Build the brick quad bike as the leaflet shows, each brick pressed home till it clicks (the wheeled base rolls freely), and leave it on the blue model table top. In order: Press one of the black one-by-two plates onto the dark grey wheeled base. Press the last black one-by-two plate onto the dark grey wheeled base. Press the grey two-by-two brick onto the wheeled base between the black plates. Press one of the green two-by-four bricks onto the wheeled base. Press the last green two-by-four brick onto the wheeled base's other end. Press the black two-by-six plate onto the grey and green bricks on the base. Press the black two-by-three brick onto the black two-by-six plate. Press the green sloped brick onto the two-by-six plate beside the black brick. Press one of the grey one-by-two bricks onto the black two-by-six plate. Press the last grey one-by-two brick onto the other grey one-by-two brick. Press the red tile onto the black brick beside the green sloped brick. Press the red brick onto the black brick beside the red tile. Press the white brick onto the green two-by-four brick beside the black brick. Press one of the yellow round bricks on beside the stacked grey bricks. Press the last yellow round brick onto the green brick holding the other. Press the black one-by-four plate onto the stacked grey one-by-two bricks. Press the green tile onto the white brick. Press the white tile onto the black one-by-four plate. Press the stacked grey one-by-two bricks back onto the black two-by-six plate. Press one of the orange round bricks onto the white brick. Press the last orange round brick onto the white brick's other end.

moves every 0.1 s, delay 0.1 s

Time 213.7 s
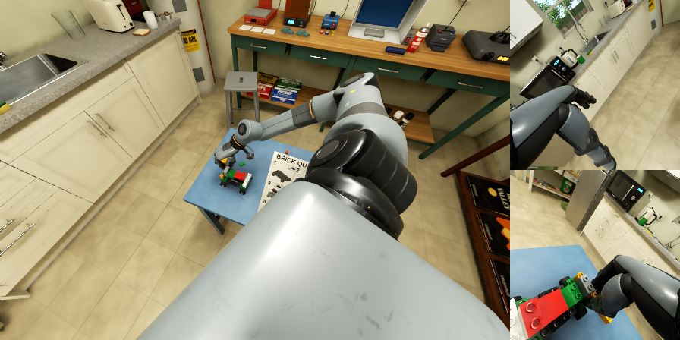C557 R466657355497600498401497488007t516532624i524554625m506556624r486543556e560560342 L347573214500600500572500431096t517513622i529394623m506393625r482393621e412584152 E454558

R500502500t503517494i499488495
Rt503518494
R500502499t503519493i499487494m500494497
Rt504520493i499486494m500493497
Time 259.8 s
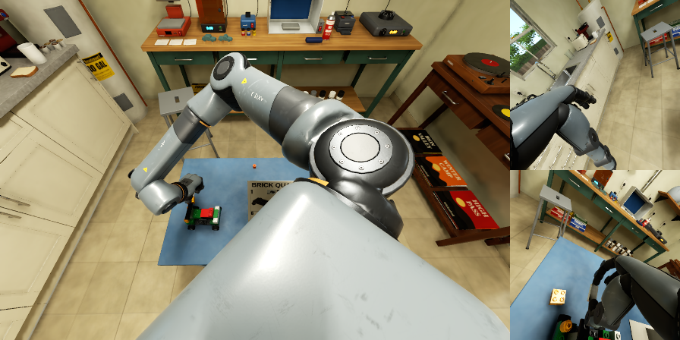C557 R438648317500600500525500597014t517524608i526566609m506544564r487542557e488549339 L347573214500600500572500431096t517513622i529394623m506393625r482393621e412584151 E454558

R498492464500497500500
R499498473
R499503483
R500506492
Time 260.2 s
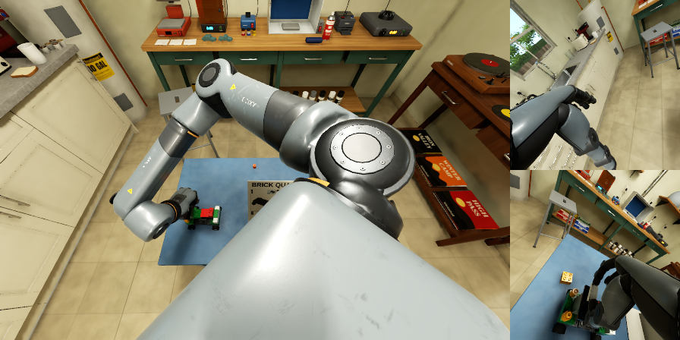C557 R438645304500600501522500598015t517524608i526566609m506545564r486542556e481550334 L347573214500600500572500431096t517513622i529394623m506393625r482393621e412584152 E454558

R500506498499499500500
R500505500
R500503501500500500500
hold
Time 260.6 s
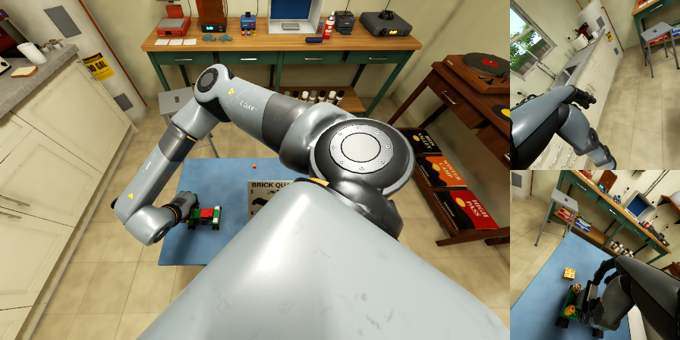C557 R438648302500600500521500598015t517524608i526566609m506545564r486542556e480551333 L347573214500600500572500431096t517513622i529394623m506393625r482393621e412584151 E454558

hold
hold
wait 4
R500502501496499498500
R500504502494499496500
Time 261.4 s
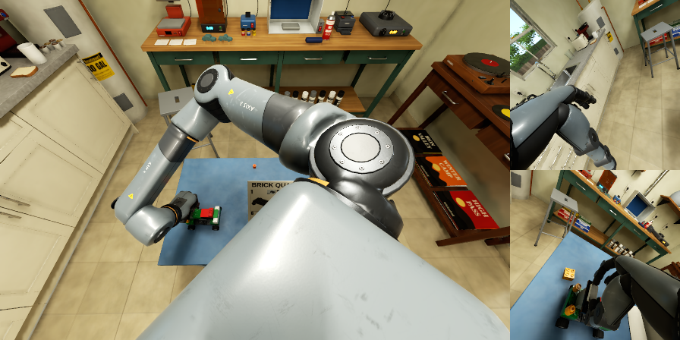C557 R438648302500600499521501598015t517524608i526566609m506545564r486542556e480552333 L347573214500600500572500431096t517513622i529394623m506393625r482393621e412584152 E454558

R500504502495499497500
R501503501
R501502501
R500502500
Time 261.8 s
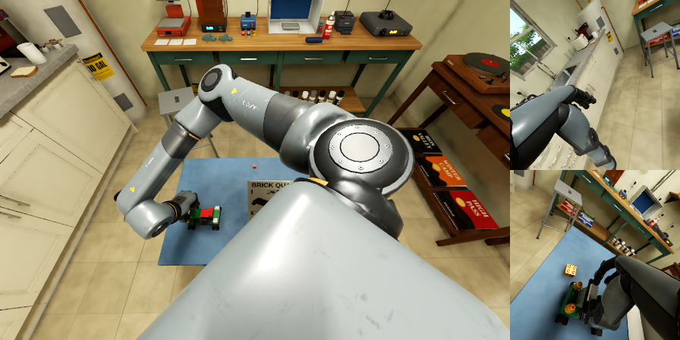C557 R438649302504600493520506598015t517524608i526566609m506545564r486542556e481552334 L347573214500600500572500431096t517513622i529394623m506393625r482393621e412584151 E454558

R500502500
R500503500
hold
hold
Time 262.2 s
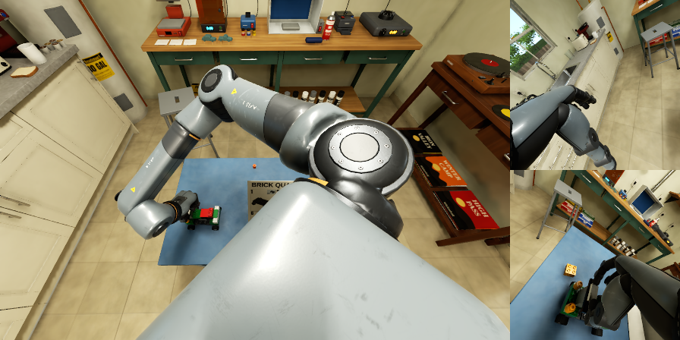C557 R438650303504600494520506598015t517525608i526566609m506545564r486542556e481552334 L347573214500600500572500431096t517513622i529394623m506393625r482393621e412584152 E454558

R501500500
R501498500
R500498500500501500500
R499498499
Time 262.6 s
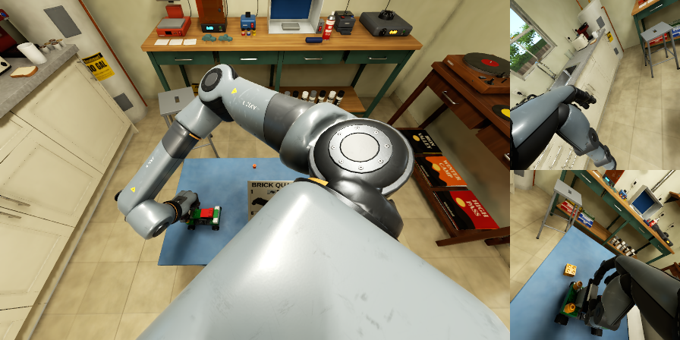C557 R438649302504600493520506598015t517524608i526566609m506545564r486542556e482552334 L347573214500600500572500431096t517513622i529394623m506393625r482393621e413584151 E454558

R499500499
R500501500
R500502500
R500502500
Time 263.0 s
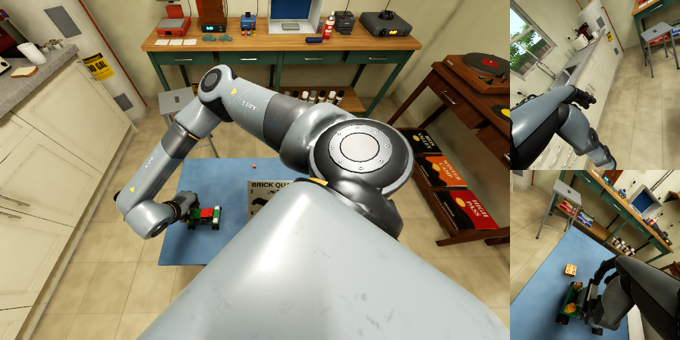C557 R438649302504600493521506598015t517524608i526566609m506545564r486542556e481552334 L347573214500600500572500431096t517513622i529394623m506393625r482393621e412584152 E454558

R500502500
R501502500
hold
hold
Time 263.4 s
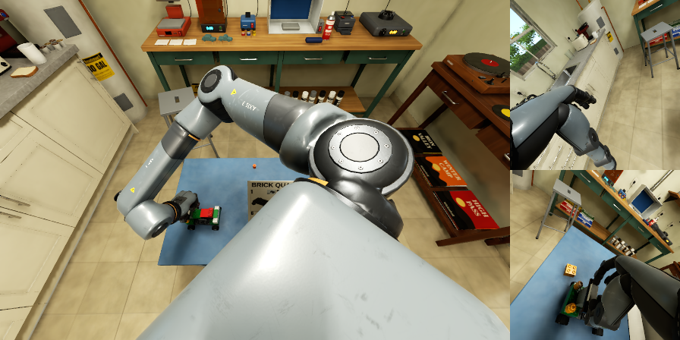C557 R438650303503600494521505598015t517524608i526566609m506545564r486542556e481553334 L347573214500600500572500431096t517513622i529394623m506393625r482393621e412584152 E454558

R500502500
hold
hold
R500501500t502509496i499491496
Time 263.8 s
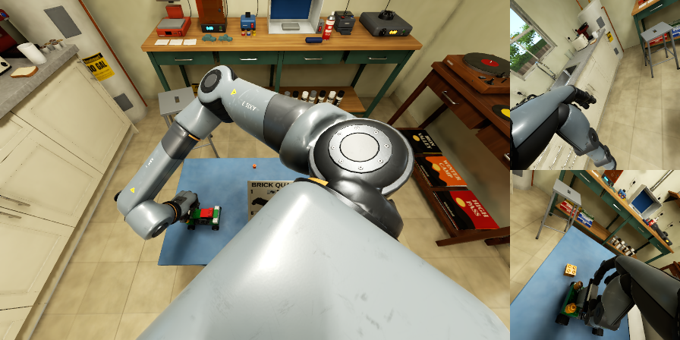C557 R437650303503600494521505598015t517524608i526566609m506545564r486542556e481553334 L347573214500600500572500431096t517513622i529394623m506393625r482393621e412584152 E454558

Rt501504498i500496498
Rt500499500i500501500
R500500500
R501498500t500498500i500502500
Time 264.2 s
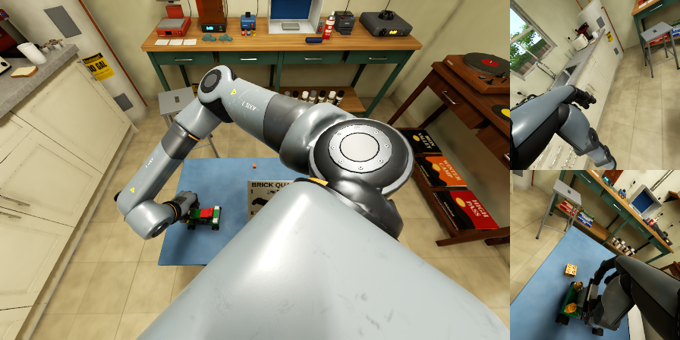C557 R437650302503600494521505598015t517524608i526566609m506545564r486542556e481553334 L347573214500600500572500431096t517513622i529394623m506393625r482393621e412584152 E454558

R501496499t500497500i500503500
R500495496t500495500i500504500
R500495491t500495500i500507500m500499505r500499504
R500497484m500498507r500498506
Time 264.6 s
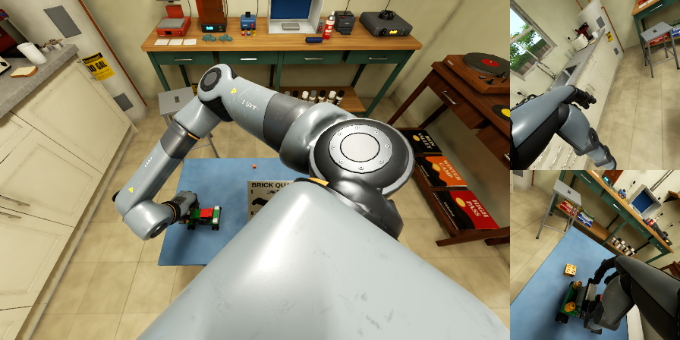C557 R438648301503600493521506598021t517520608i526570609m506545564r486542556e481552334 L347573214500600500572500431096t517513622i529394623m506393625r482393621e412584151 E454558

R500500481m500499508r500498508
R500504486i500501500m500500506
R500507495m500501504r500500504
R500508500t501501499
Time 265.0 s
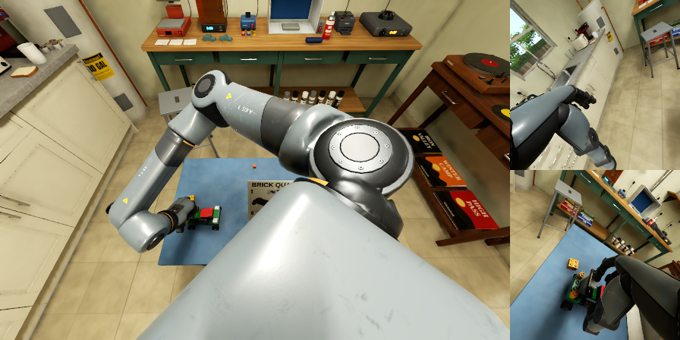C557 R438648295503600494521505598025t517518608i527575609m506543573r487540565e478553331 L347573214500600500572500431096t517513622i529394623m506393625r482393621e412584152 E454558

R500508500r500500502
R501507500m500500501
hold
Ri500502503
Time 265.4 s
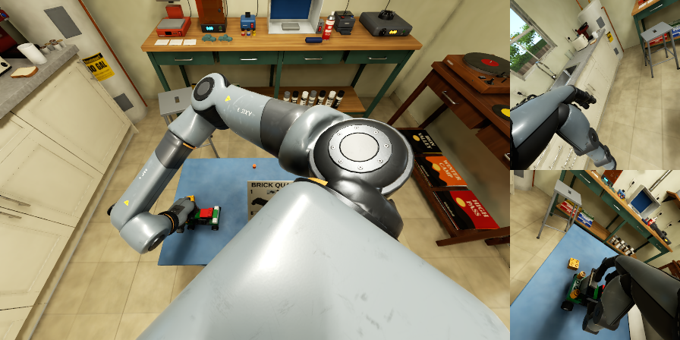C557 R437650296503600495521505598024t517518607i526573607m506544574r487540567e477555330 L347573214500600500572500431096t517513622i529394623m506393625r482393621e412584152 E454558

R500505499
Ri500502504
hold
Ri500503504
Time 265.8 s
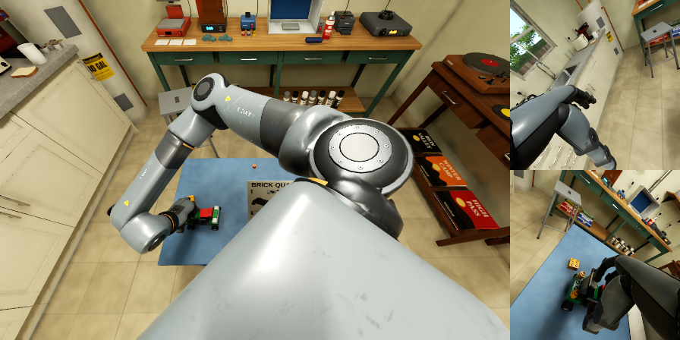C557 R437650296503600495521504598024t517519607i526573607m506544575r487540567e477555330 L347573214500600500572500431096t517513622i529394623m506393625r482393621e412584152 E454558

Ri500503504
Ri500503504
Ri500503504
hold
Ri500504504
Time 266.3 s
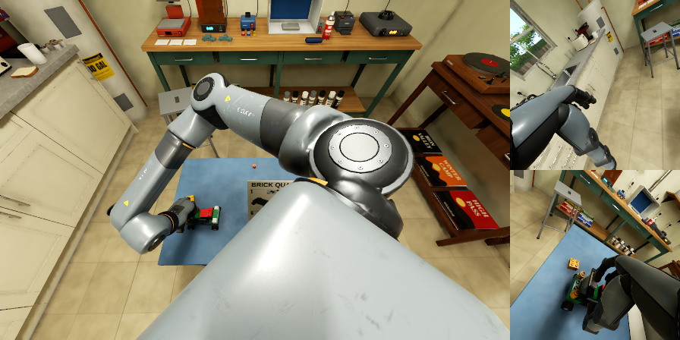C557 R437650296503600495521504598024t517519607i526573608m506544575r487540567e477554330 L347573214500600500572500431096t517513622i529394623m506393625r482393621e412584152 E454558

hold
Ri500504504
Ri500504504
hold
Ri500505504
hold
R501501500
